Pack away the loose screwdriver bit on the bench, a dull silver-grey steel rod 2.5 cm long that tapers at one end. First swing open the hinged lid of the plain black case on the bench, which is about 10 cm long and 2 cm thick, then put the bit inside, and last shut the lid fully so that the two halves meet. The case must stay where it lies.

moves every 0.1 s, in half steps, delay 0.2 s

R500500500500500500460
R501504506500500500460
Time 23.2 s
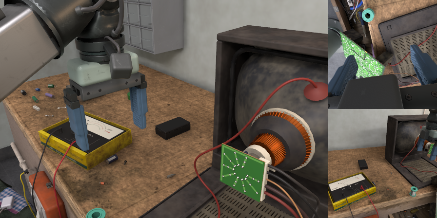C526 R477562349500600500580500559094e463515331

R502508515501500497460
R507516535504500495460
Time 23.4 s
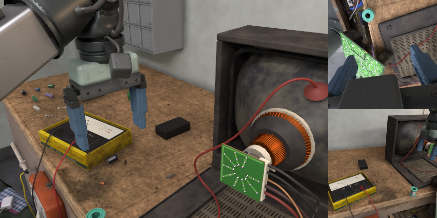C526 R477562350500600500580500559092e463515332

R509524555507500492460
R513534578509500488462
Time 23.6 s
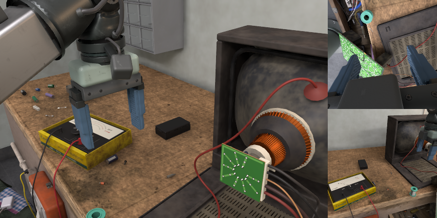C526 R477563352501600501580499559078e463515333

R513542594510500485500
R516548604512500484500
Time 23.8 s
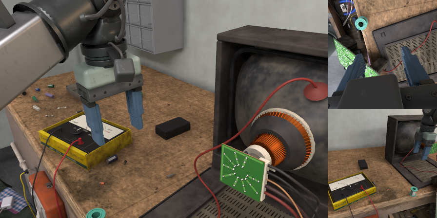C526 R478566358504600503580495559060e462517336

R516546604513500483500
R517546601513500483500
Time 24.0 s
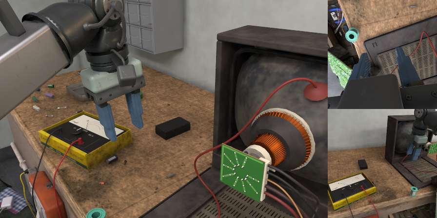C526 R480571368510599507580488559042e461521343

R515544602512500484500
R515544602512500484500
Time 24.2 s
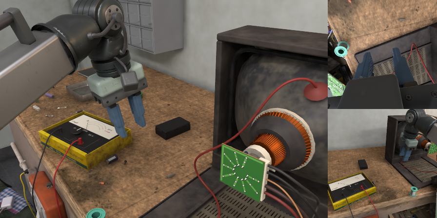C526 R482576379516598511579481558035e460526351

R516546604513500483500
R517546601513500483500
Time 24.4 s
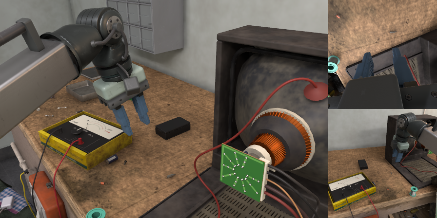C526 R483582392522596516577473557035e458533363

R517544601512498484500
R516544604512498484500
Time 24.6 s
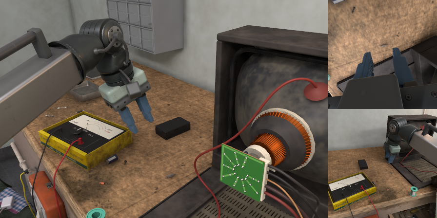C526 R485585400527594519576467556035e457536366

R517544601512500484500
R515544602513500483500
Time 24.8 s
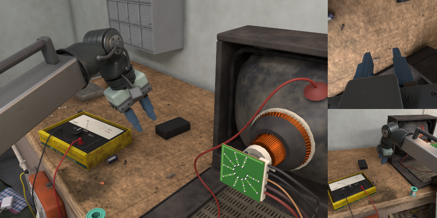C526 R486590411532592523574461555035e456541374

R515544602513500483500
R513540594513500486500
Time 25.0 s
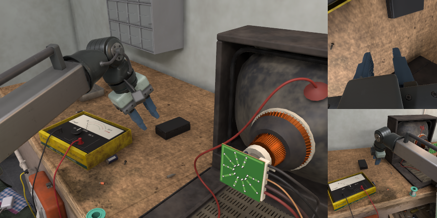C526 R488594422537589527571454553035e456546382

R512538585509500488500
R509526560506500490500
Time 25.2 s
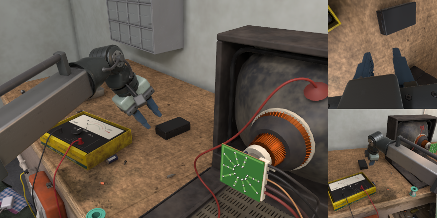C526 R489599432542585531568448551035e455552390

R505518541505500493500
R503508521
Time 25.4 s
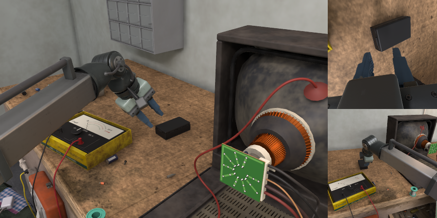C526 R490603440545583533566444550035e454557397

hold
hold
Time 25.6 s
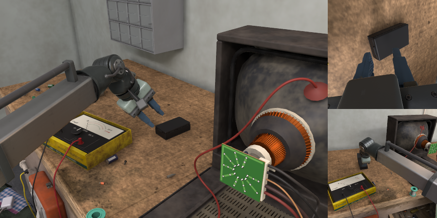C526 R491604444547581535565442549035e453560401

hold
R500500500
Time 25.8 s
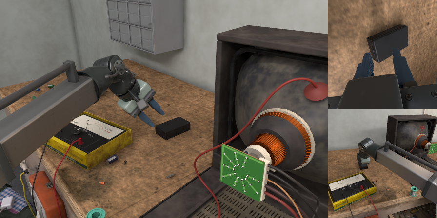C526 R491604444547581535565441549035e453560402

R503508501
R507518500
R513528499
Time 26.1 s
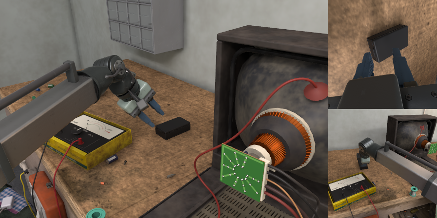C526 R491605444547581535565441548035e453561402

R518534499
R517532502
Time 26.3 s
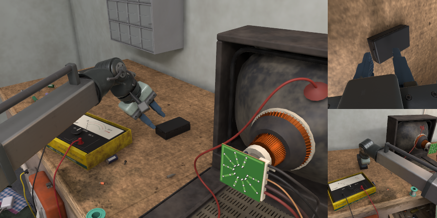C526 R492607444547581535565441548035e454562402

R514522504
R510514506
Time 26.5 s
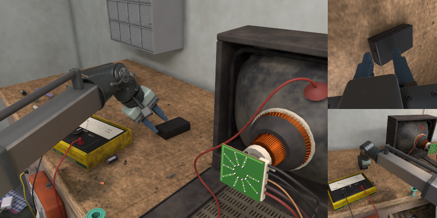C526 R494610444547581535565441549035e456565402

R510512506
hold
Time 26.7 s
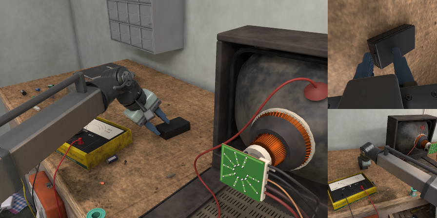C526 R495612445547581535565441548035e457567402

R503502501
hold
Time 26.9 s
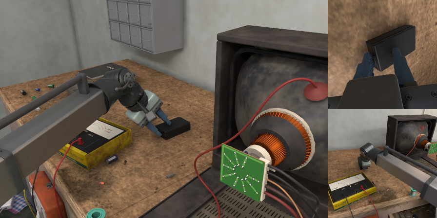C526 R496613445547581535565441548035e458569403

hold
R500492500502500499500
R500484500502500496500
R501476502504500495500
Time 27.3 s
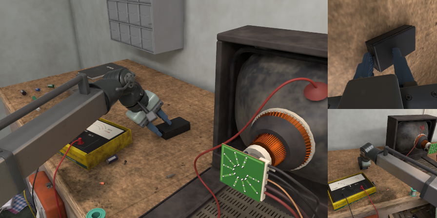C526 R496613445547581535565441549035e458569403

R502470503505500493500
R506458503507500489500
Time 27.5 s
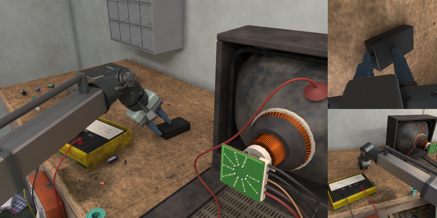C526 R496612445548580536564440548035e458568402

R510448506509500488500
R516444512511500487500
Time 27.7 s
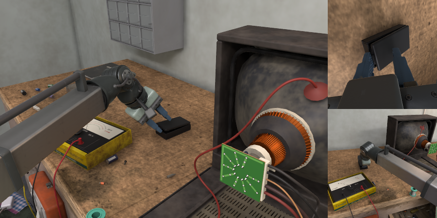C526 R496608446551578537562437547035e456565402

R518446515510500485500
R517460513509500488500
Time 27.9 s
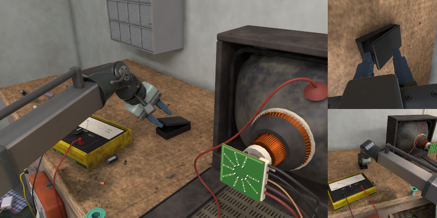C526 R497604446553575539560434545035e456563401

R515472510507500492500
R508486507504500495500
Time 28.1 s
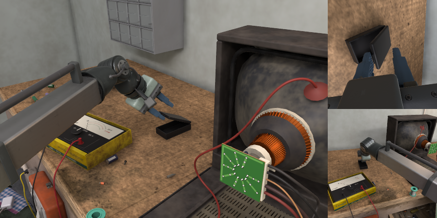C526 R499598448557571542557429542035e456560401

hold
hold
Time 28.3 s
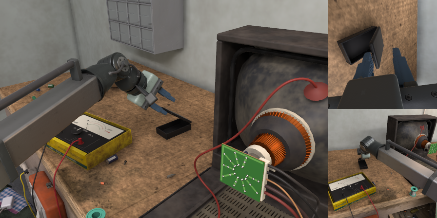C526 R501595449559568544554426540035e456559401

hold
R500510500501500497486
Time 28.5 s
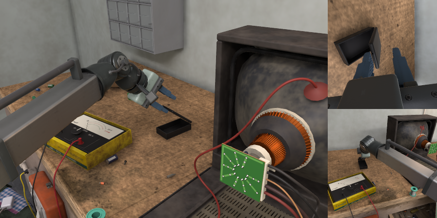C526 R501594449559567544554426540035e456559401

R500518500502500496500
R500524500504500495500
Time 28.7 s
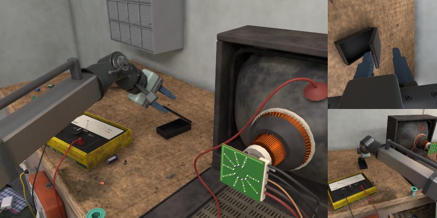C526 R501595449560567544554426540035e456559401

R500524500504500495500
hold
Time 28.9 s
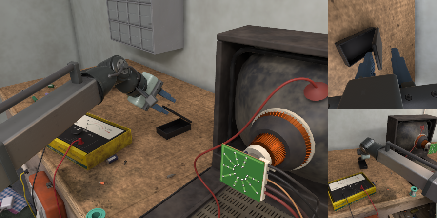C526 R501597449561565545553424539027e456561401

R498506501
hold
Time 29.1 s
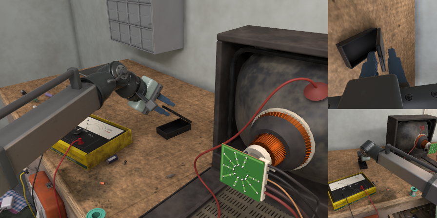C526 R501599449562564546551423538021e455564400

R500500500500500500478
hold
hold
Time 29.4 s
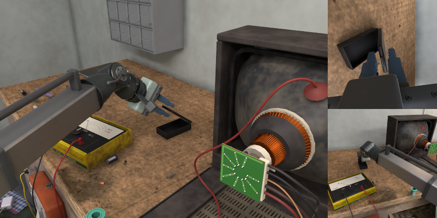C526 R501599449562564546551423538021e455565400

hold
hold
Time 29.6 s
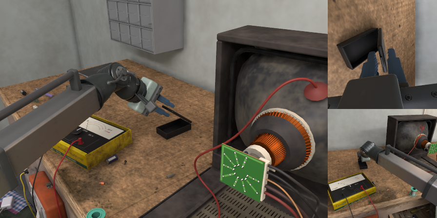C526 R501599449562564546551423538011e455565400

hold
R501500502498500501500
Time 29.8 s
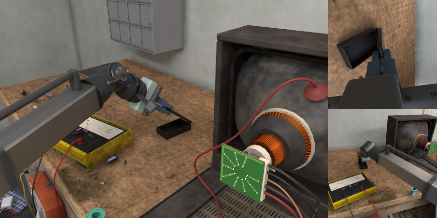C526 R501599449562564546551423538007e455565400

R504498502496500505500
R505494504492500509500
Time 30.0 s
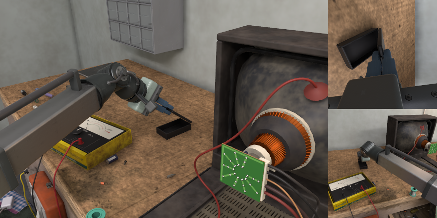C526 R501599449562564546551423538006e455565400

R508488507487500517500
R512486509484500521500
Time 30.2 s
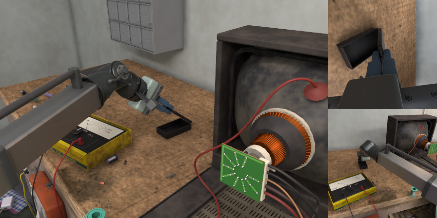C526 R501599450560566545553425539006e455564401

R517486509483500523500
R515486510482500524500
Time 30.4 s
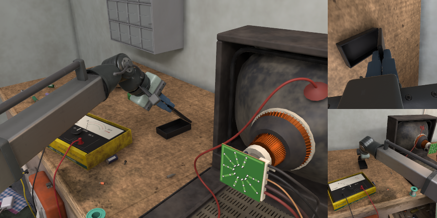C526 R502598450556572541558431543006e458560403

R515486510483500526500
R513488511482500524500
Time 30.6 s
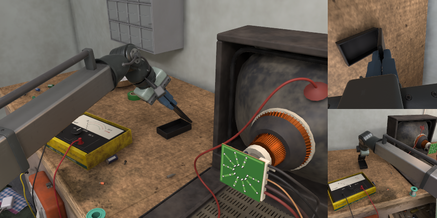C526 R504596452548581535565441548006e466553409

R516488512482500524500
R516490512482500524500
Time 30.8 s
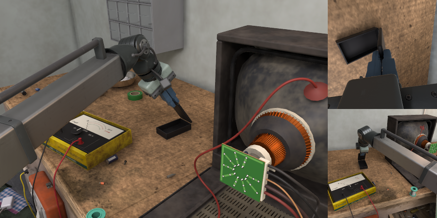C526 R505595452542585531568448551006e468551411

R519492512483500526500
R517494513482500524500
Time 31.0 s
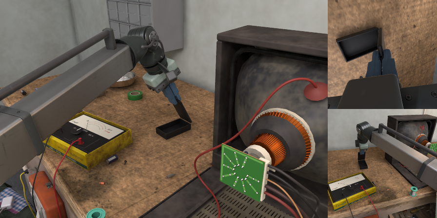C526 R507594454534590525572457554006e474547416

R517494513482500524500
R519496512482500524500
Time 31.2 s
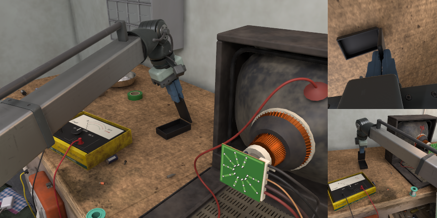C526 R508593455526595519576468557006e480543421

R519496510482500524500
R515498510486500520500
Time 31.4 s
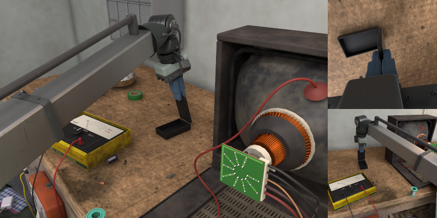C526 R511592457515598511579481559006e490540429

R509500508490500515500
R505500504495500507515
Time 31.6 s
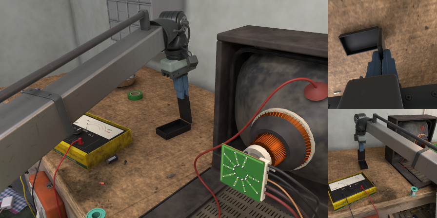C526 R513592458508600506580491560006e496539433

hold
hold
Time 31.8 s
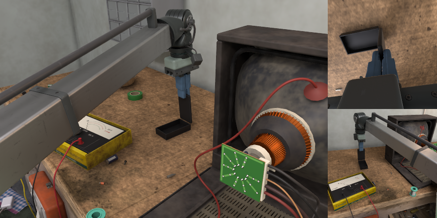C526 R513592458505600504580494560006e497539434

hold
hold
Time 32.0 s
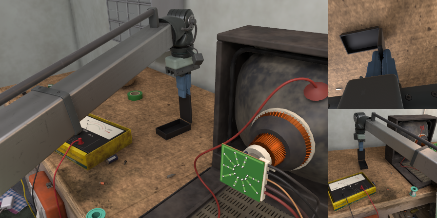C526 R513592458504600503580495560006e498539435

hold
hold
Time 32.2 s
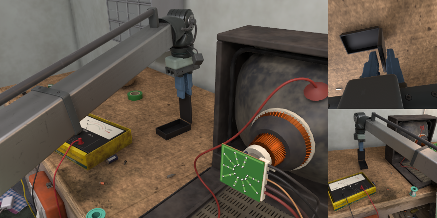C526 R513592458504600503580495560021e498539435

hold
R502500503
R507500505502500496500
R515502510507500492500
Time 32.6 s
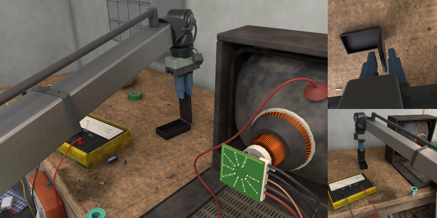C526 R513592458504600503580494560021e498539435

R522504515509500488500
R524506518509500488500
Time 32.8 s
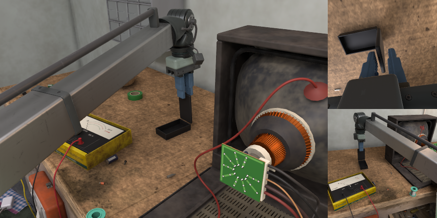C526 R515592459507600505580491560021e498539435

R518506515506500490500
R509504508
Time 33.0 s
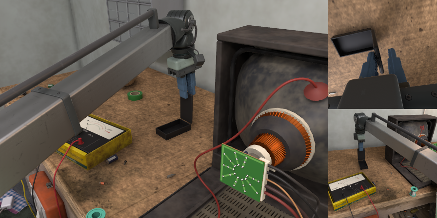C526 R517593461510599508579487559021e498539435

R504502502
R503502501502500499500
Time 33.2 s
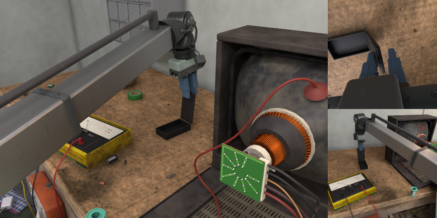C526 R518593462514599510579483559021e498540435

hold
hold
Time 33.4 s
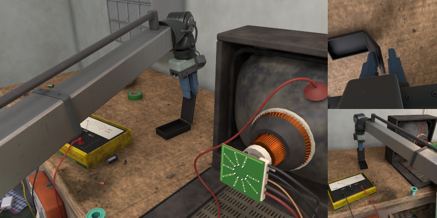C526 R519593462514599510579483559021e498541435

hold
R500488500
R499476498502502499500
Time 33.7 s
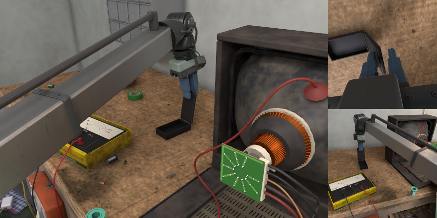C526 R519593462514598510579482559021e498541435

R498458492503508498500
R494450481503518498500
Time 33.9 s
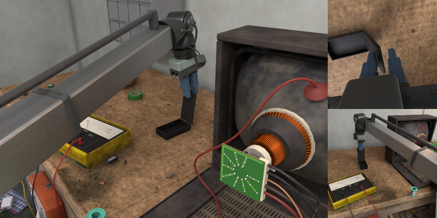C526 R519592462514598510579482559021e498540435

R488464459503536501500
R481488439502552503500
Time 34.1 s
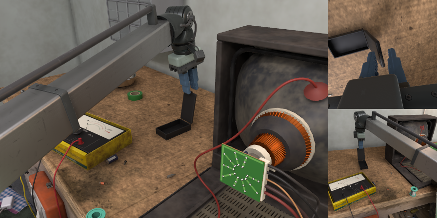C526 R518587461515598511581481556021e497537434

R478506430502560508500
R475510429502560508500
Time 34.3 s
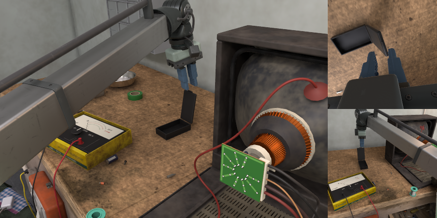C526 R517584456516598510588481543021e495533431

R477516428502560508500
R476520426502560508500
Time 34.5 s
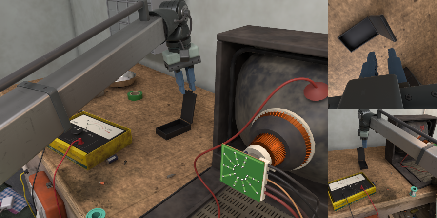C526 R514585449515599507596483522021e493533425

R475526424501562509500
R473532425501562509500
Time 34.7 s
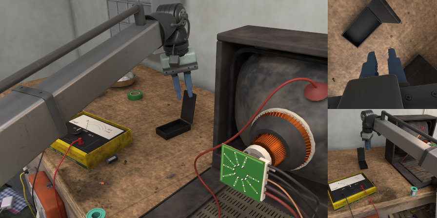C526 R511587439514599505599486496021e491535416

R474536423502562508500
R474536423502562508500
